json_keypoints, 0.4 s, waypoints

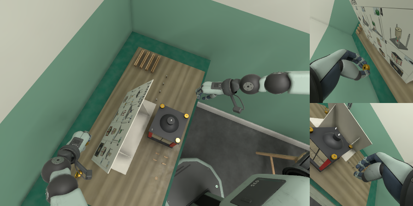R 494 -98 272, 6 5 -100, 77 64 8, 8, tips 12 29 104, 19 50 105, 5 50 105, -8 34 55. L 586 420 214, 14 13 -98, -68 73 0, 15, tips 12 -24 105, 20 -52 106, 5 -51 106, -8 -36 47. Base. Camera 388 274 880, 28 -27 -92, -53 -85 8
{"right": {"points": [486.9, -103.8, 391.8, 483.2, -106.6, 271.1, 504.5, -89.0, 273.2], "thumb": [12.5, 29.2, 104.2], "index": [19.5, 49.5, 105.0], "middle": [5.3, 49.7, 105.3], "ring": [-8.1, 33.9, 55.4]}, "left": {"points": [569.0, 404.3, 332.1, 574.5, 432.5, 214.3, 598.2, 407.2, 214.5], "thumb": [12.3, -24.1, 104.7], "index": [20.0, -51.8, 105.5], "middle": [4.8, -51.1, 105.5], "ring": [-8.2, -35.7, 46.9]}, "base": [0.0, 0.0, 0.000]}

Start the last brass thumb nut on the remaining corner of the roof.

{"right": {"points": [486.9, -103.5, 391.9, 483.1, -107.3, 271.1, 504.6, -89.0, 273.2], "thumb": [12.7, 29.2, 104.0], "index": [19.4, 49.6, 105.0], "middle": [5.4, 50.9, 106.1], "ring": [-8.2, 34.0, 54.4]}, "left": {"points": [547.3, 314.0, 400.3, 548.8, 339.3, 282.5, 566.5, 329.9, 282.5], "thumb": [14.3, -40.1, 99.7], "index": [19.0, -43.8, 103.5], "middle": [4.8, -44.1, 102.5], "ring": [-8.2, -35.9, 46.7]}, "base": [0.0, 0.1, 0.000]}
